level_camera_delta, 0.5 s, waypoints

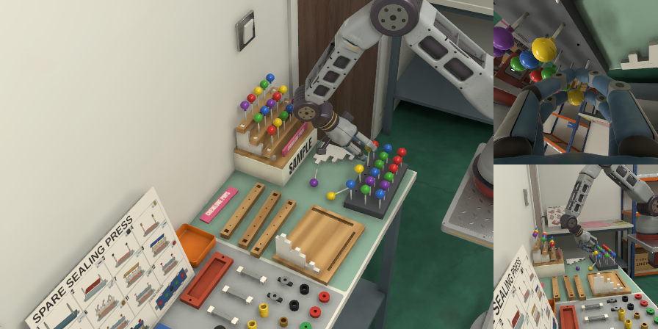R 259 1257 1389, 66 75 2, -41 34 84, 0, tips 19 -7 146, 18 7 146, -18 19 146, -18 -19 146. Base. Camera 1350, -4 68 73, 100 7 0

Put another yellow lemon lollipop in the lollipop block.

R507505502t500501499i500497499m500495498r500505498
